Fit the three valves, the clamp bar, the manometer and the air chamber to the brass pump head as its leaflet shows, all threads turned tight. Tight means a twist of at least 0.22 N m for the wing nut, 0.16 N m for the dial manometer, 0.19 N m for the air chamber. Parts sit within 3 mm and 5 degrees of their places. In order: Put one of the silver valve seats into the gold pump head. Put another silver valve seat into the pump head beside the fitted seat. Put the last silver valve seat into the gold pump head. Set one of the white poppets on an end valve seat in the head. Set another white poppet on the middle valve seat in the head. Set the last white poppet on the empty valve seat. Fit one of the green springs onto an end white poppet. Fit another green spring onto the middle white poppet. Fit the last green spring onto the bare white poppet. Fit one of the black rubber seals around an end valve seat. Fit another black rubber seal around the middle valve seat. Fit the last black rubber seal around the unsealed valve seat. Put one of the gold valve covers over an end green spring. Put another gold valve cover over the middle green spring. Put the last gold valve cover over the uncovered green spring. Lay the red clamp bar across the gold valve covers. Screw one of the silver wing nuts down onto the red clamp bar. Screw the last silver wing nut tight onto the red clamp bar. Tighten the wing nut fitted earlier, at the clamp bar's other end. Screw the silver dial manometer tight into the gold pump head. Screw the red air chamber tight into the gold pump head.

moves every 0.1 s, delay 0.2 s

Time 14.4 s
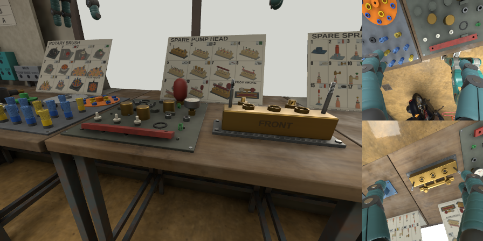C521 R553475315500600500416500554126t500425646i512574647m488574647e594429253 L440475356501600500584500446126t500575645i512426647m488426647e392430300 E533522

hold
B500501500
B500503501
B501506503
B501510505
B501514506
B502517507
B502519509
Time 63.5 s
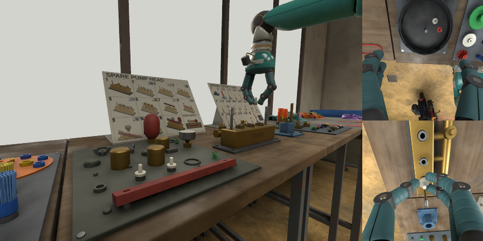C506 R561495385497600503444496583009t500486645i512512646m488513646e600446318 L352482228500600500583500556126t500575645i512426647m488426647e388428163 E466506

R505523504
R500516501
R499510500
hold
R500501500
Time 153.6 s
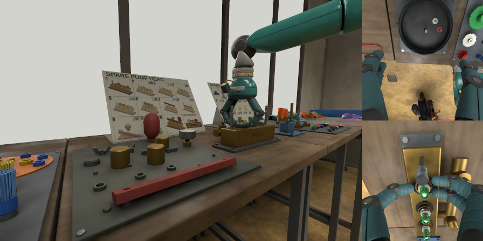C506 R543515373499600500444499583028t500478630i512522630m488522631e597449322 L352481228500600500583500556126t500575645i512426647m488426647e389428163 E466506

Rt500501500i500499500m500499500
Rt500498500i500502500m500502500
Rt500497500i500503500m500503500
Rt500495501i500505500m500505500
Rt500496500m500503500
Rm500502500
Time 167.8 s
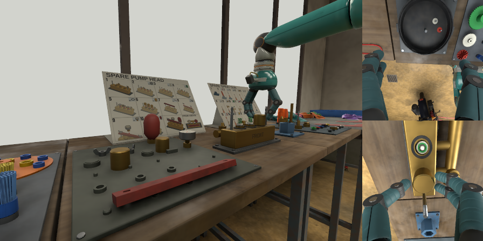C506 R566506389498600502444498583042t500470646i512529647m488529646e599448320 L352482228500600500583500556126t500575645i512426647m488426647e389428163 E466506

R467477488500504500500
R454481483500505500500t500497500i500503500m500503500
R443486479500506500500
R437491477500507500500e479509521
R434495475500508500500
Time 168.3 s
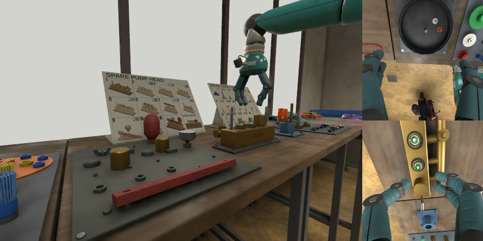C506 R555495385498600502448497585042t500470646i512529647m488529646e596449323 L352482228500600500583500556126t500575645i512426647m488426647e388428163 E466506

R434497475500509500500
R435502475499509501500
R435504476499508501500
R436509476500508500500
R438514477500508500500
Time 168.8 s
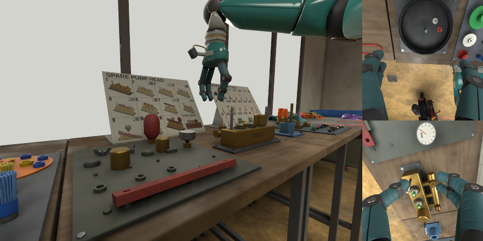C506 R518491371499600502462498592048t500467646i512532647m488532646e581455336 L352482228500600500583500556126t500575645i512426647m488426647e389428163 E466506

R445522480500507501500e460512514
R456528484500505501500
R473531490500503501500
R486530495500502500500
R495522498
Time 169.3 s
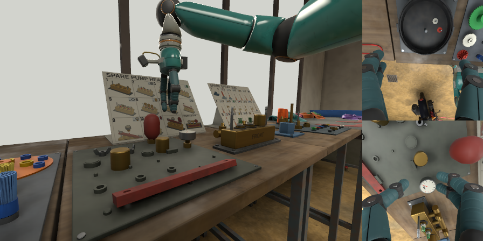C506 R487500360499600502474498596048t500467646i512532647m488532646e559462345 L352482228500600500583500556126t500575645i512426647m488426647e389428163 E466506

R499513499
R501506500
hold
hold
hold
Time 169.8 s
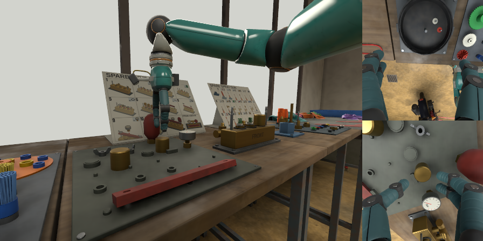C506 R484511358500600502476498597048t500467646i512532647m488532646e556467346 L352482228500600500583500556126t500575645i512426647m488426647e389428163 E466506

R500504500t500502500i500498500m500499500
R500510500t500506499i500495499m500496500
R500515500t500502500i500498500m500499500
R500517500t500506499i500495499m500495499
R500517500t500498500i500501500m500501500
R500515500m500501500
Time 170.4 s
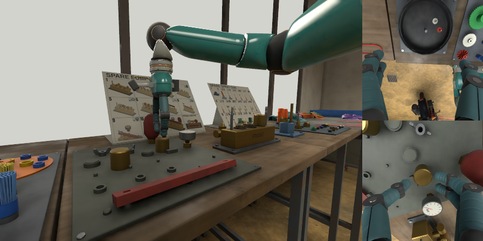C506 R484515358500600502475498597042t500471645i512529646m488530646e557469346 L352482228500600500583500556126t500575645i512426647m488426647e389428163 E466506

R500510500
R500506501
hold
R500501500
Rt500503500i500496500m500497500
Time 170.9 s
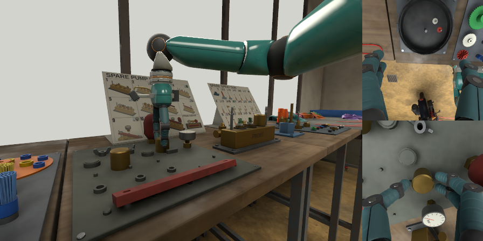C506 R484521359500600502475498597044t500469645i512529646m488530646e557472346 L352482228500600500583500556126t500575645i512426647m488426647e389428163 E466506

Rt500504500m500496500
Ri500496500
Rt500504500i500496500m500496500
Rt500504500i500496500m500496500
Rt500504500i500496500m500496500
Rt500499500i500499500m500496500
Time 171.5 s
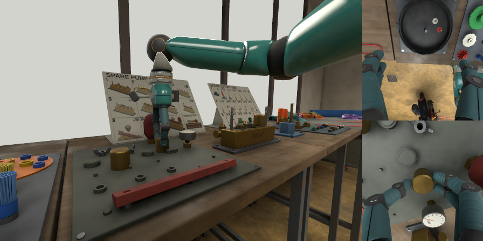C506 R484521359500600502476498597036t500473645i512525646m488526646e557472346 L352482228500600500583500556126t500575645i512426647m488426647e389428163 E466506

Rt500502500m500499500
Rt500506498i500496499m500497499
Rt500511497i500493498m500494498
Rt500511497i500492498m500493498
Rt500511497i500492498m500492498
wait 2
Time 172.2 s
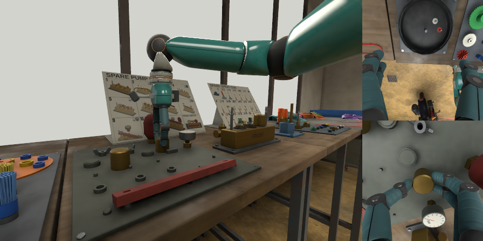C506 R484521359500600502476498597031t500475645i512523646m488523646e557472346 L352482228500600500583500556126t500575645i512426647m488426647e389428163 E466506

R500493500
R501484500
R503471501500499500500
R507462502499497500500e503480499
R516457505499496500500
R526456509500495500500
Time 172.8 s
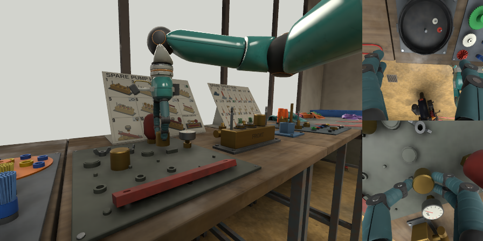C506 R484515359500600502475498597031t500476645i512523646m488523646e557469346 L352482228500600500583500556126t500575645i512426647m488426647e389428163 E466506

R538461512500494500500
R548466515500493500500
R556474518500492500500
R560481520500491500500
R564487521500491500500
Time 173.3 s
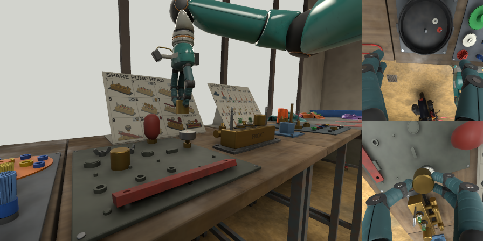C506 R501494364499600502465498594031t500476645i512523646m488523646e569459342 L352482228500600500583500556126t500575645i512426647m488426647e389428163 E466506

R564492520500491500500
R563496520500492500500
R561500520500492499500
R553507517500494499500
R544513514500495499500
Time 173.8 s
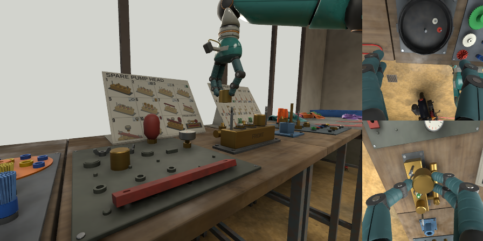C506 R534487375498600502451498587031t500476645i512523646m488523646e591451329 L352482228500600500583500556126t500575645i512426647m488426647e389428163 E466506

R528518509
R515521505501498500500
R505517502
R501511500500500500500
hold
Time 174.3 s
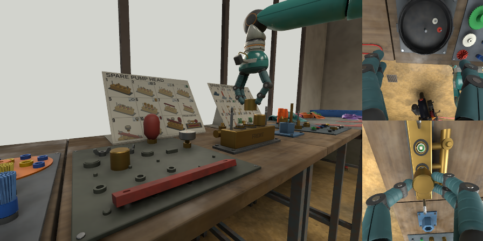C506 R554495381498600502444498583031t500476645i512523646m488523646e598447320 L352482228500600500583500556126t500575645i512426647m488426647e388428163 E466506

hold
hold
R500500500
R499501500
R499502500
R500504500
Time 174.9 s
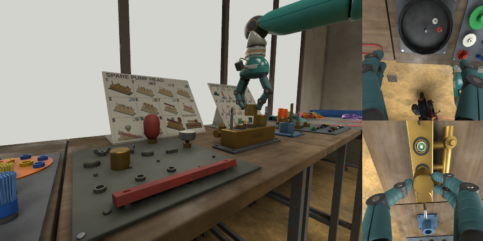C506 R554498381498600502444498583031t500476645i512523646m488523646e599446320 L352482228500600500583500556126t500575645i512426647m488426647e389428163 E466506

R500505500
R500505499
R500505499
R500504500
R500504500
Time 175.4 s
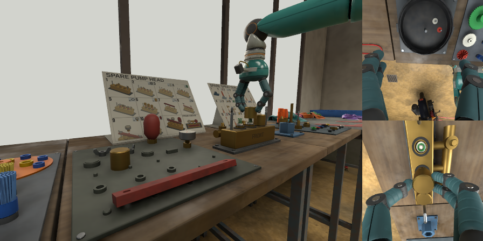C506 R554501381498600502444498583031t500476645i512523646m488523646e599447320 L352482228500600500583500556126t500575645i512426647m488426647e389428163 E466506

R500505500
R500505500
R500505500
R500506500
R500505500
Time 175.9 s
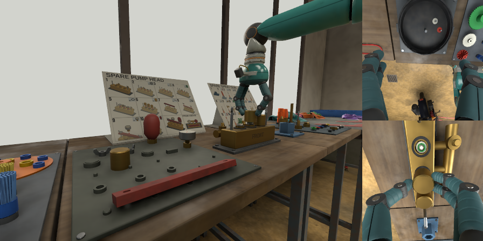C506 R554503381498600502444498583031t500476645i512523646m488523646e599447319 L352482228500600500583500556126t500575645i512426647m488426647e389428163 E466506

R500505500
R500505500
R500504500
hold
hold
